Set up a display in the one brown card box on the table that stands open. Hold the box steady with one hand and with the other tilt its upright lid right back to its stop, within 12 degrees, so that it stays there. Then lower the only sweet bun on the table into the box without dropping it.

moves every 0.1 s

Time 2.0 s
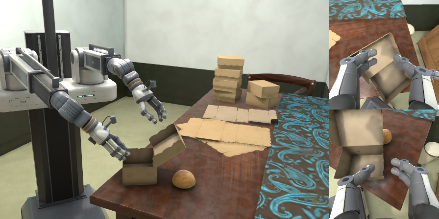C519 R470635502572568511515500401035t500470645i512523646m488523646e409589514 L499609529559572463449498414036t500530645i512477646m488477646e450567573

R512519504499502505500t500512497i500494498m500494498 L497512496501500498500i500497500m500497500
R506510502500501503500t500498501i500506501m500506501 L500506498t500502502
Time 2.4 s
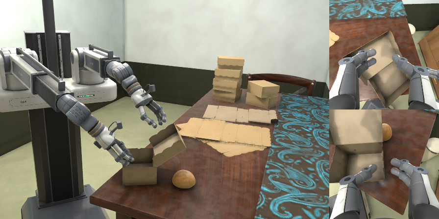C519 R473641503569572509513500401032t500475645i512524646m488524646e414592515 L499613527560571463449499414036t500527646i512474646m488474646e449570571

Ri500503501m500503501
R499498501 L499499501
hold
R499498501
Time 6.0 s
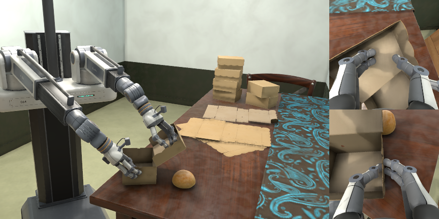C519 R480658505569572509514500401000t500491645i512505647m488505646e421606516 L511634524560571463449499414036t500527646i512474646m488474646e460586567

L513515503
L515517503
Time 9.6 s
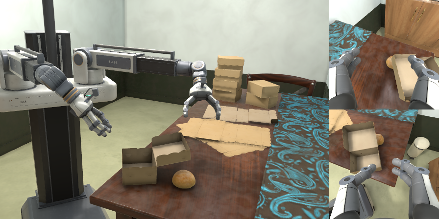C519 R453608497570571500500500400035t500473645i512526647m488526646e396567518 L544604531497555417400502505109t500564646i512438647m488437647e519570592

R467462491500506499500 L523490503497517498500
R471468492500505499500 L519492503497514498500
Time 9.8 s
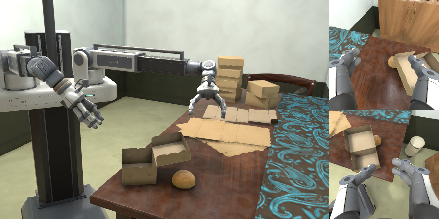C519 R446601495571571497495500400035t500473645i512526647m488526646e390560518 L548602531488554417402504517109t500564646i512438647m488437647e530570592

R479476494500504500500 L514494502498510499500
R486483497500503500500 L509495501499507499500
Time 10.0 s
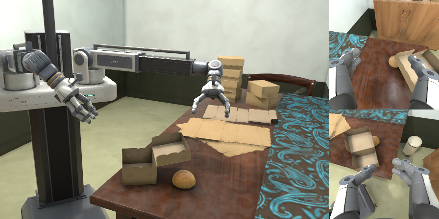C519 R442596494570571494492500400035t500473645i512526647m488526646e386556518 L551601532483553417403505523109t500564646i512438647m488437647e537570592

R492491499 L504497501
L501498501500501500500
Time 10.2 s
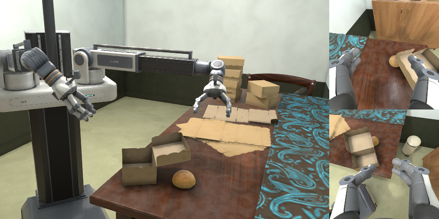C519 R441595494570571494491500400035t500473645i512526647m488526646e384555519 L552601532481553417403505525109t500564646i512438647m488437647e540569592

hold
hold
hold
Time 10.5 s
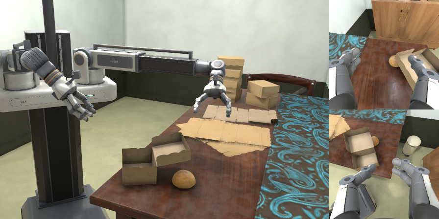C519 R441595494570571494492500400035t500473645i512526647m488526646e384555518 L552601532481553417403505525109t500564646i512438647m488437647e540569592

hold
R499500500 L499500500
R499503500e500505499 L499503500e500505500
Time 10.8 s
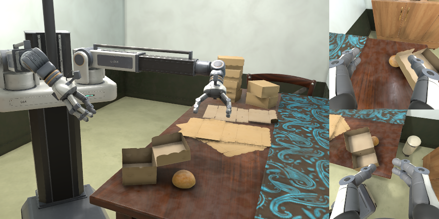C519 R441596494570571494492500400035t500473645i512526647m488526646e384555518 L552602532481553417403505525109t500564646i512438647m488437647e540569592

R499509500e500510500 L499508501e500510500
R499514501e500515500 L498513501e500515500
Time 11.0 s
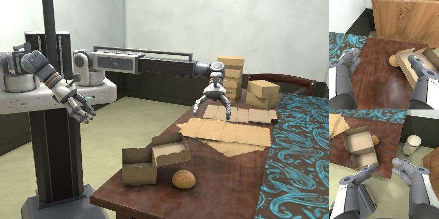C519 R441598494570571494492500400035t500473645i512526647m488526646e384557518 L552604532481553417403505525109t500564646i512438647m488437647e540571592

R499518501e500519500 L499518501e500519500
R499523501e500524500 L499523500e500524500
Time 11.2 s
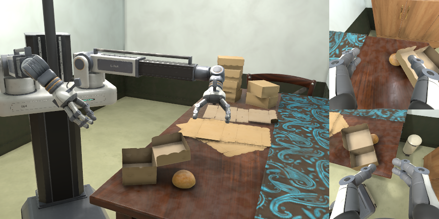C519 R441601494570571494492500400035t500473645i512526647m488526646e384561518 L552607532481553417403505525109t500564646i512438647m488437647e540575592

R499524500e500525500 L499524500e500525500
R499523500e500524500 L499523500e500524500
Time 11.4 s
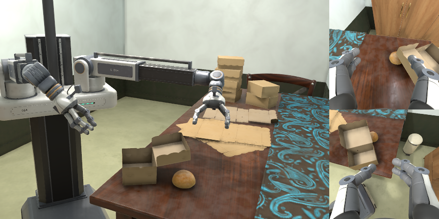C519 R441608494570571494492500400035t500473645i512526647m488526646e384566518 L552614532481553417403505525109t500564646i512438647m488437647e540581592

R499519501e500520500 L499519501e500521500
R499516501e500518500 L499516501e500518500
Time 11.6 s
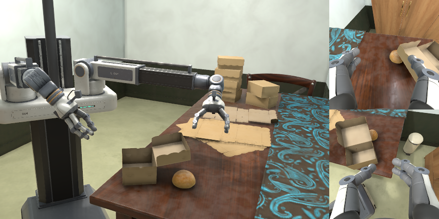C519 R441613494570571494492500400035t500473645i512526647m488526646e384571518 L552619532481553417403505525109t500564646i512438647m488437647e540585592

R499518501e500520500 L499517501e500519500
R499520500e500522500 L499519501e500521500
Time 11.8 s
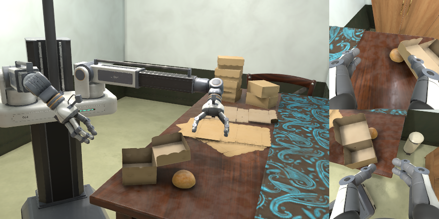C519 R441617494570571494492500400035t500473645i512526647m488526646e384575518 L552623532481553417403505525109t500564646i512438647m488437647e540590592

R499521500e500522500 L499520500e500522500
R499521501e500522500 L499521500e500523500
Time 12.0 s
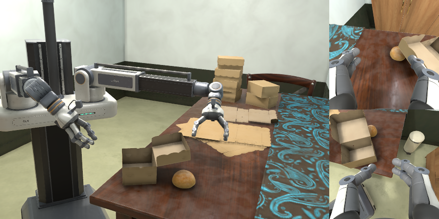C519 R441622494570571494492500400035t500473645i512526647m488526646e384580518 L552627532481553417403505525109t500564646i512438647m488437647e540594592

R499520501e500521500 L499520500e500522500
R499518501e500520500 L499518501e500520500
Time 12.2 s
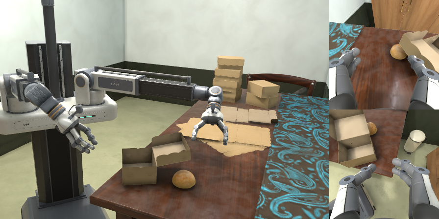C519 R441626494570571494492500400035t500473645i512526647m488526646e384584518 L552632532481553417403505525109t500564646i512438647m488437647e540599592

R499519500e500521499 L499518501e500520500
R499521500e500523499 L499521501e500523500
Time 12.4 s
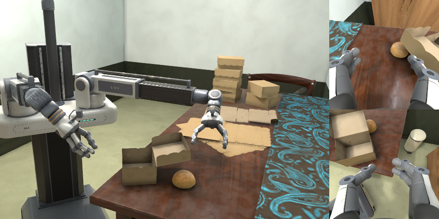C519 R441631494570571494492500400035t500473645i512526647m488526646e384589518 L552636532481553417403505525109t500564646i512438647m488437647e540603592

R499521500e500523500 L499521500e500523500
R499521501e500523500 L499521500e500523500
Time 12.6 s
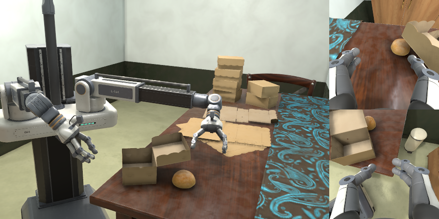C519 R441635494570571494492500400035t500473645i512526647m488526646e384594518 L552641532481553417403505525109t500564646i512438647m488437647e540608592

R499522501e500523500 L499522501e501524500
R499521501e500522500 L499521501e500523500
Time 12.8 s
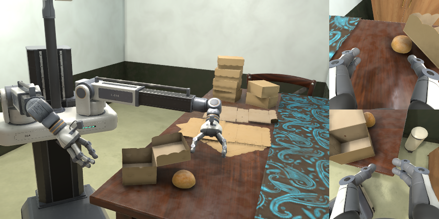C519 R441640494570571494492500400035t500473645i512526647m488526646e384598518 L552646532481553417403505525109t500564646i512438647m488437647e540613592

R499520500e500521500 L500519501e500521500
R499519500e500521500 L499518500e500520500
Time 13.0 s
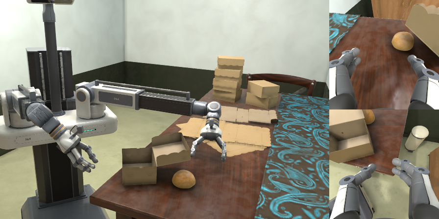C519 R441645494570571494492500400035t500473645i512526647m488526646e384603518 L552651532481553417403505525109t500564646i512438647m488437647e540617592

R499517500e500520500 L499517500e500519500
R499513501e500516500 L499513500e500516500
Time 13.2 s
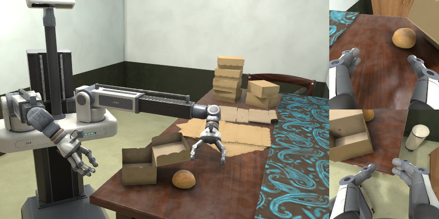C519 R441648494570571494492500400035t500473645i512526647m488526646e384607518 L552654532481553417403505525109t500564646i512438647m488437647e540622592

R499508501 L499508501
hold
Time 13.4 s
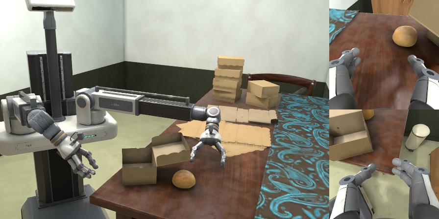C519 R441650494570571494492500400035t500473645i512526647m488526646e384609518 L552656532481553417403505525109t500564646i512438647m488437647e540624592

hold
hold
hold
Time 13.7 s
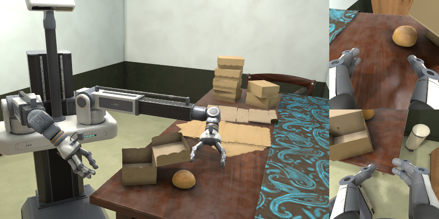C519 R441650494570571494492500400035t500473645i512526647m488526646e384610518 L552656532481553417403505525109t500564646i512438647m488437647e540624592

hold
L492502495498503500500t500497500i500501500m500501500
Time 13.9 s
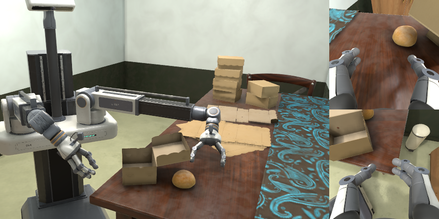C519 R441650494570571494492500400035t500473645i512526647m488526646e384610518 L552656532481553417403505526109t500564646i512438647m488437647e540624592

L484505490497506501500t500493501i500504501m500504501
L473510482495510502500t500498500i500501500m500501500
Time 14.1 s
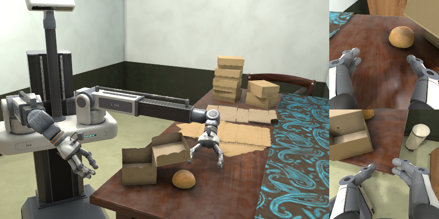C519 R441650494570571494492500400035t500473645i512526647m488526646e384610518 L547658529476550417405505531104t500560646i512439647m488439647e539626590

L465512476493513503500t500495501i500504501m500504501
L462513471492514504500t500492501i500506501m500506501
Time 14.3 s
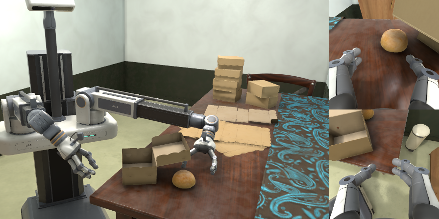C519 R441650494570571494492500400035t500473645i512526647m488526646e384610518 L539661524466545417408505540102t500559646i512441647m488440647e538631586

L465512470492514504500t500502499i500499499m500500499
L472509472493512503500t500500499i500500499m500501500
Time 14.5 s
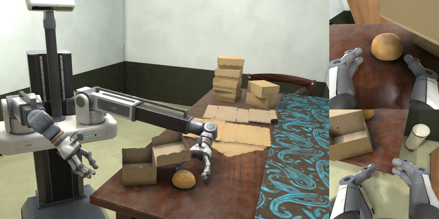C519 R441650494570571494492500400035t500473645i512526647m488526646e384610518 L532663517457539419413505548098t500557646i512442647m488442647e536636580

L479505476495509502500t500506499i500496499m500497499
L486502482497505501500
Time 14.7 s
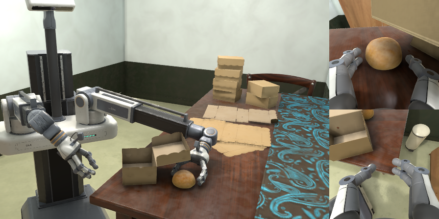C519 R441650494570571494492500400035t500473645i512526647m488526646e384610518 L528664512452536420415505553101t500559646i512441647m488441647e536639574

L492501489t500503500
L496500495
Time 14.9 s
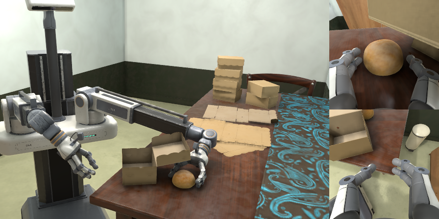C519 R441650494570571494492500400035t500473645i512526647m488526646e384610518 L527665510451536420416505554104t500561646i512440647m488440647e535640572

hold
L500498500m500499500
hold
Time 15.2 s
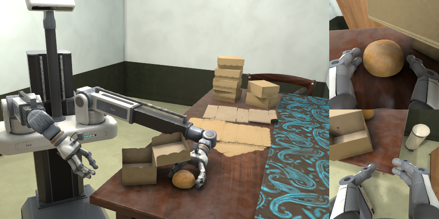C519 R441650494570571494492500400035t500473645i512526647m488526646e384610518 L527665510452536420416505554105t500561646i512440647m488440647e535641571

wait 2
Lt500491501i500509501m500509501
hold
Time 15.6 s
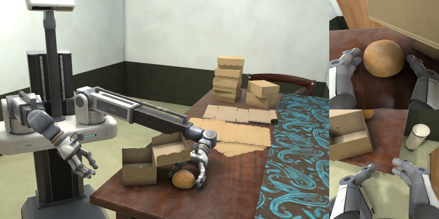C519 R441650494570571494492500400035t500473645i512526647m488526646e384610518 L527665510452536420416505553103t500560646i512441647m488440647e535640571

Lt500492501i500509501m500509501
Lt500494501i500507501m500507501
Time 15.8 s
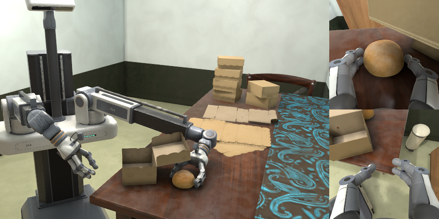C519 R441650494570571494492500400035t500473645i512526647m488526646e384610518 L527665510452536420416505553091t500554647i512446648m488446648e535640571

Lt500495500i500506500m500506500
hold
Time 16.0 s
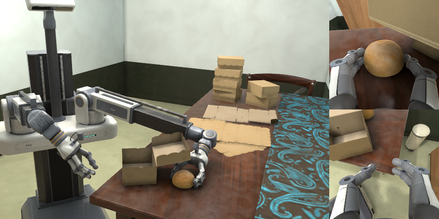C519 R441650494570571494492500400035t500473645i512526647m488526646e384610518 L527665510452536420416505553084t500551647i512451648m488450648e535640571

Lm500504500
Lt500497499i500503499m500503499
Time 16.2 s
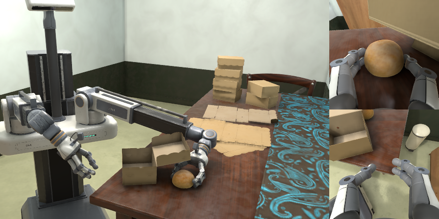C519 R441650494570571494492500400035t500473645i512526647m488526646e384610518 L527665510452536420416505553080t500550647i512452648m488452648e535640571

Lt500497499i500503499m500503499
Lt500496499i500503499m500503499
Lt500495499i500503499m500504499
Li500503500
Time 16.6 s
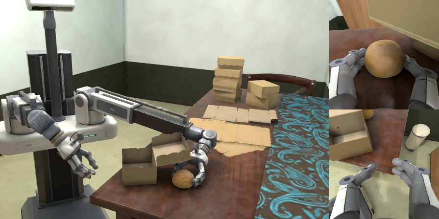C519 R441650494570571494492500400035t500473645i512526647m488526646e384610518 L527665510452536420416505553073t500546645i512455647m488456647e535640571

Lt500497500
Li500502500
L503497501500497500500m500501500
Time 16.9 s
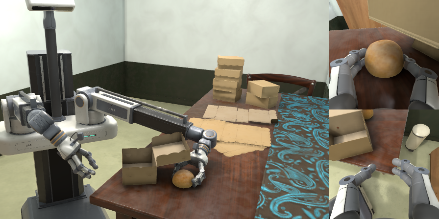C519 R441650494570571494492500400035t500473645i512526647m488526646e384610518 L527665510452536420416505553072t500545645i512456647m488456646e535640571

L507496502500494500500
L514495504500490500500
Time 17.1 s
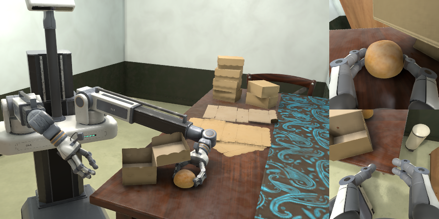C519 R441650494570571494492500400035t500473645i512526647m488526646e384610518 L529664510455536418414505550071t500545646i512456647m488456646e535640572

L520495505500485500500
L524497506500482500500
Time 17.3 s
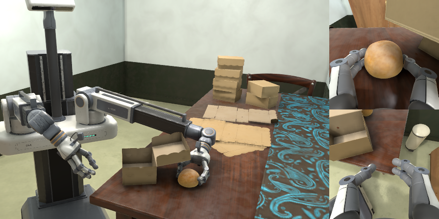C519 R441650494570571494492500400035t500473645i512526647m488526646e384610518 L533664511463536414409505541071t500545646i512456647m488456646e534639575

L525498506500481499500
L524499506500482499500
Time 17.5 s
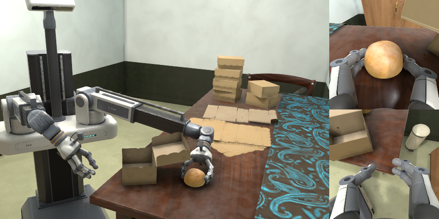C519 R441650494570571494492500400035t500473645i512526647m488526646e384610518 L539664512475536410404505528071t500545646i512456647m488456646e532639578

L521500505500484500500
L515501504500487500500
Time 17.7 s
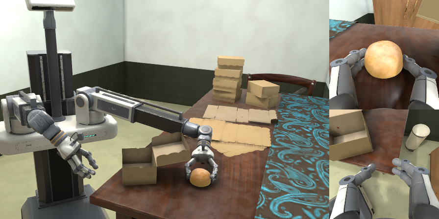C519 R441650494570571494492500400035t500473645i512526647m488526646e384610518 L544664513486536408402505517071t500545646i512456647m488456646e530640581

L510501502500491500500
L505500501500495500500
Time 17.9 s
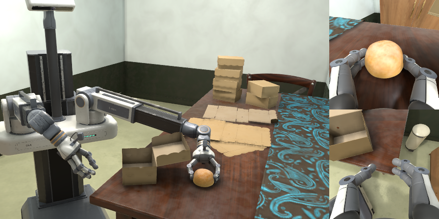C519 R441650494570571494492500400035t500473645i512526647m488526646e384610518 L547664513492536407401505510071t500545646i512456647m488456646e529640581

hold
L499499501
